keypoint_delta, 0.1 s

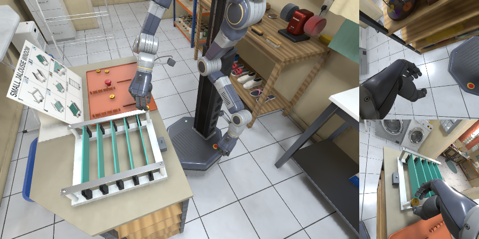R -133 546 544, 0 100 2, -31 2 -95, 25, tips 15 27 124, 24 67 125, 6 67 125, -10 43 57, -22 42 51. L 263 841 523, 32 91 28, 68 -42 60, 38, tips 15 -20 124, 21 -73 125, 4 -74 125, -12 -74 122, -28 -76 110. Base. Camera 1547, 1 77 64, 100 -1 0

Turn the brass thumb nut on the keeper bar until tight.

R500499488477490536512503524t500499501i500502500m500501500r500498507l501498506 L500500500503498503496502497t500500500i500500501m500500500r500500500l500500500 B500500500
